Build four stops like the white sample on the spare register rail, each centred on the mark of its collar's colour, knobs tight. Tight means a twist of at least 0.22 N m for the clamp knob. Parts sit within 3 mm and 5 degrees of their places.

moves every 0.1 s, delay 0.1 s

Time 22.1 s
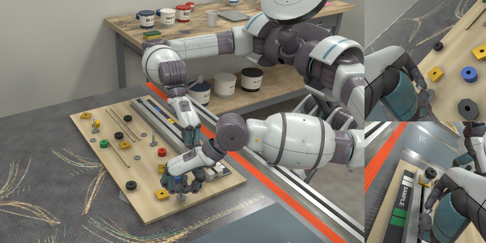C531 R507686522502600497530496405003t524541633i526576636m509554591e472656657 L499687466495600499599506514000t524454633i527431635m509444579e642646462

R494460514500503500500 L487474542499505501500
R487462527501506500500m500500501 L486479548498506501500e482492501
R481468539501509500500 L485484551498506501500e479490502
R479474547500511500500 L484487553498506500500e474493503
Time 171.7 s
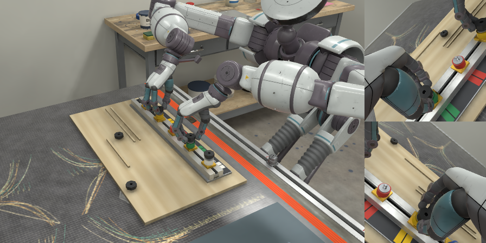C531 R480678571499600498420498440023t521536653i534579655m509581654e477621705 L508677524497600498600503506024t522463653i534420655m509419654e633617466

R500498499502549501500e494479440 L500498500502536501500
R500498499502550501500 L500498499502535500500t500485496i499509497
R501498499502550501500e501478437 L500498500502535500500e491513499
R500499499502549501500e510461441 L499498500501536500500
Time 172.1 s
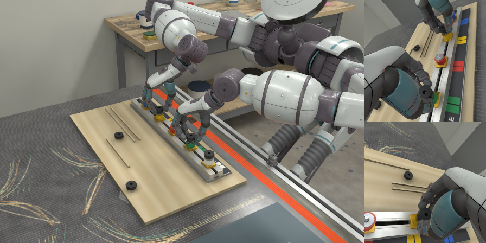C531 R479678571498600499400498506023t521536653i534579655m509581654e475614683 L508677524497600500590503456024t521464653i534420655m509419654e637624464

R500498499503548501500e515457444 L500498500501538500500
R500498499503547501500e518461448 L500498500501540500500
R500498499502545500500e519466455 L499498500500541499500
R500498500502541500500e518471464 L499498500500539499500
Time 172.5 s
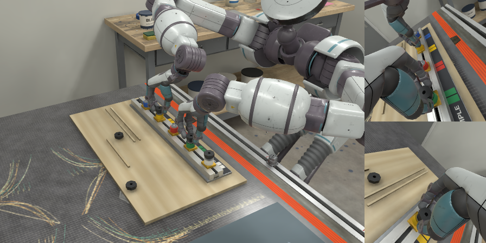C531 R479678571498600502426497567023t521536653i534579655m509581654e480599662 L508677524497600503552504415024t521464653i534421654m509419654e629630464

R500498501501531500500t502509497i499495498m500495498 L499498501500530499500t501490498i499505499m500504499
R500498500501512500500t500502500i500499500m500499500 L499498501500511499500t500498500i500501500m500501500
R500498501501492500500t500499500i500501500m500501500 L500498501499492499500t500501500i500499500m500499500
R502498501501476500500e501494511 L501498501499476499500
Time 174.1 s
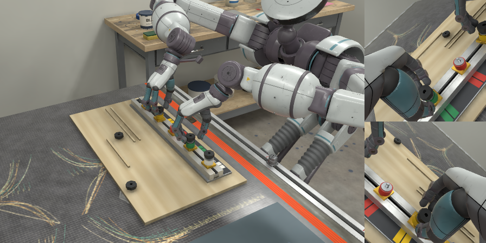C531 R480678571497600500434498425037t521529653i533587655m509587655e479610704 L508676524497600500597503524037t521470653i534414655m509413654e633625464

R498501502498463498500 L499500502498454500500
R498500501498465498500e501515514 L499500501498453499500e446484516
R498500500499466498500 L498500501498452499500
R499501499499467499500 L498500500498452499500e442485523
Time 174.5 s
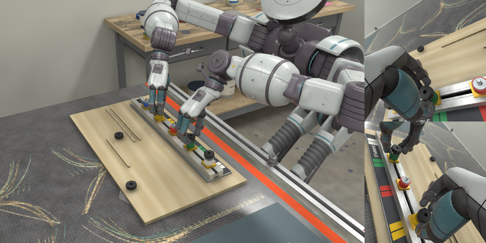C531 R479678571499600498481498402037t521529653i533587655m509587655e481617713 L508676524497600499562503578037t521470653i534414655m509413654e616619468

R499501499499466499500 L498501501498453498500e447474527
R499501500500464499500 L499501501498453498500e453457534
R499501501500462498500 L499500501498453498500e458450539
R499500500500461498500t500503500i500496500m500497500 L499498500498454498500t500497500i500503500m500502500e465453539
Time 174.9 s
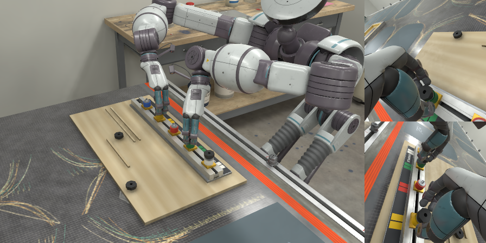C531 R479678571500600497531497405037t521529653i533587655m509587655e478624710 L508677525499600497499503600037t521470653i534414655m509413654e596609479

R499500499500460499500t500505500i500493500m500495500 L499498499499456499500t500495500i500505500m500505500e471467533
R500501498501463499500t500505500i500493500m500495500 L499499498499462499500i500505500e477475528
R500501498501471499500t500504500i500493500m500495500 L499500498499472499500t500496500i500505500m500505500e484480522
R501500499501482499500t500499500i500498499m500495500 L500499500499482499500t500496500i500505500m500499500
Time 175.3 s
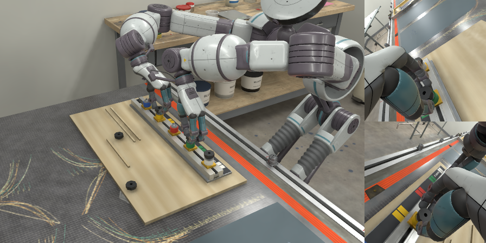C531 R479678571503600497576496435027t522534653i533580655m509582655e474630698 L507676525501600497444503583028t521466653i534418655m509418654e584594492

R501500500501492499500m500498500 L500499501500491499500t501496499i500501499m500501499
Rt500506499i500495499m500498499 L501500500t502490497i499504498m500504498
R500500499501499500500t500514497i499492499m500496498 Lt502488497i499506498m500506498
R500500500t500514497 Lt502490498
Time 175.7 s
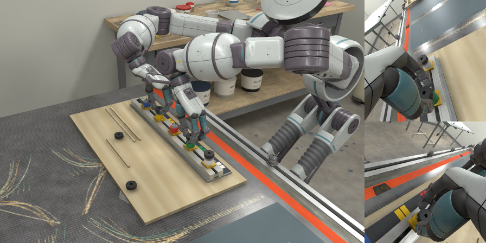C531 R479678571504600498583496444024t522534653i534578655m509580655e473631692 L507676525502600497435504576025t521464653i534419654m509419654e582592495

Rt500514497i499492498m500494498 L500499500t501489498
Lt501489497
Ri499491497
R500501500t500514496
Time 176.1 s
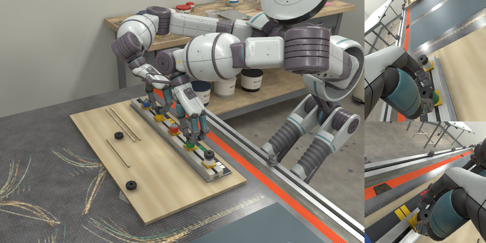C531 R479678571504600499583496444023t522535653i534577655m509580655e473631692 L507676525502600497435504576024t521464653i534420654m509419654e582592495

R499502500
Rt501516496m500493498
Rt502517495i498491497m500492497
R500501500t502518495i498490497
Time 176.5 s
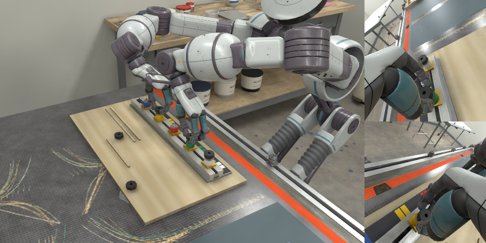C531 R479678571504600499583496444023t522535653i534577655m509580655e473632692 L507676525502600497435504576024t521464653i534420654m509419654e582592495

R500501500500501500500 L500499500500501500500
R500501500500510500500 L500499500500509500500
R501501500500521500500 L501499500500521500500
R501501501500533501500e508492533 L501499500500534500500t502488497i498507498e519493491
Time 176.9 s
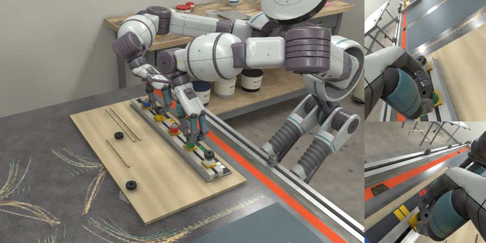C531 R479678571504600499574497433023t521535653i534577655m509580655e473631696 L507676525502600497446504584024t521464653i534420654m509419654e583592494

R501501501500541501500 L501499500500544501500t502487497i498508498m500506499
R502501501499543500500e513481536 L502499500500548501500t501485496i498509498m500507498
R502501500499540500500 L502500500500549501500e541514470
R501501499499537501500 L501500500500549501500e545530463
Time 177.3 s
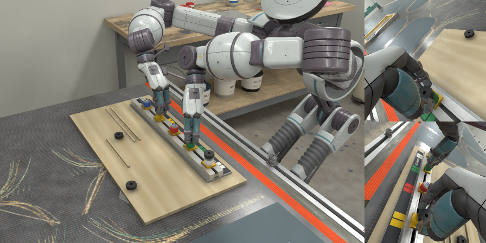C531 R480678571502600498531498405023t521535653i534576655m509580655e477626707 L507676525501600496500504600024t523464653i533420655m509420654e592590489

R501501499499536501500 L501500499501548501500e548551457
R501501499499535501500 L502500499501548501500
R501501499499534500500e501499503 L502500498501547501500
R501501500499534501500e495515496 L502499499501546501500
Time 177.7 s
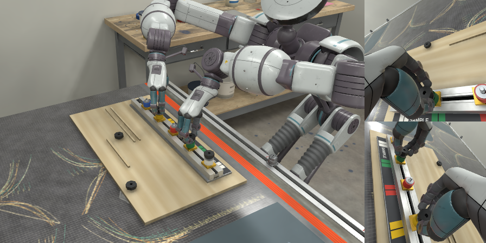C531 R480678571500600498481498402022t521535653i534576655m509580654e480617712 L508676524499600496564504576024t523464653i533420655m509420654e611606474

R499501500500537501500e490525487 L501500499501545501500
R500501499500540501500t504518495 L502500499502545501500
R501501499500544501500 L502500498502543501500t498485496i499509497
R500501498500546501500 L501499498502540501500
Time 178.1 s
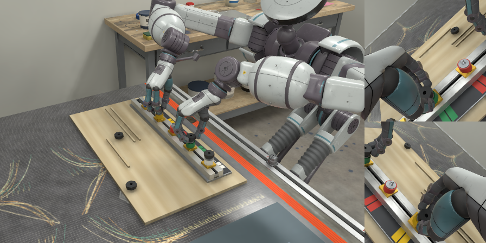C531 R480678571499600498427498432022t521535653i534576655m509580654e477623705 L508676524497600497599503515024t523464653i534419655m509420654e633617466

R500501498501547501500 L501499499502537501500
R500501499501548501500e493485441 L501499499502535500500e510514496
R500501499502549501500e496483438 L501499498502534500500
R500501498502549501500e503468438 L500499498502534500500
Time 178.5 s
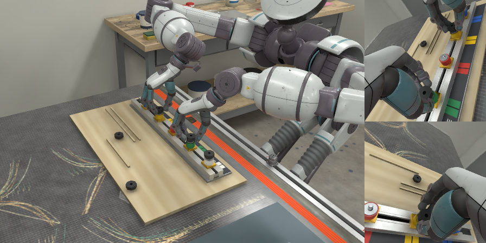C531 R479678571498600499401498485022t521535653i534576655m509580654e474619689 L508676524497600499595503469024t522463653i534420654m509420654e637621465

R500501498502548501500e510457441 L500499498502535499500
R500501499502548501500e515455445 L500499499501538499500
R500501500502547500500e519457449 L500499499501540499500
R499501500502546500500t505518495i498490497e520462455 L500499499501541499500
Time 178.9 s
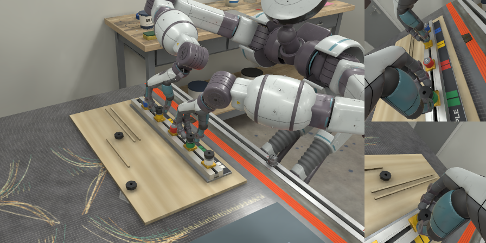C531 R479678571497600501414497552022t521535653i534576655m509580654e477604667 L508676524497600501567503426024t521463653i534420654m509419654e632627464

R500501499502542500500e520468460 L500499499501540499500
R500501499501534500500t503513497i499493498m499494498e513482472 L499499500501533499500t501490497i499506498m500505498
R501501500501516500500t500504499i500498499m500498499 L499499500500515499500t501497500i500502500m500502500
R501501501501496500500t499500500i500500499m500501500 L499499501500495499500t501500500i500499500m500499500
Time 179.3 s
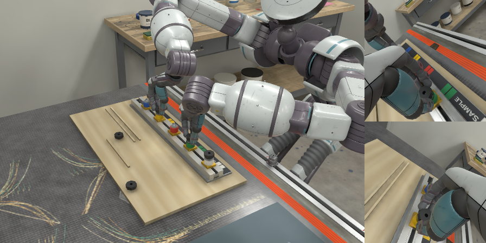C531 R479678570498600503453496588023t522535653i534577655m509580654e484592652 L508676524498600504522504402024t521464653i534420654m509419654e619632466

R502501501500479500500t500499500i500501500 L500499501499478499500t500501500
R502501500500468500500m500501500 L501500500500468499500i500499500m500499500e530490495
R502501501500459500500t500499500i500501500m500501500e498495531 L501499500500462500500i500499500m500499500
R501500501499453500500t499497500i499503500m500503500 L501499501500460501500t500502500i500497500m500497500
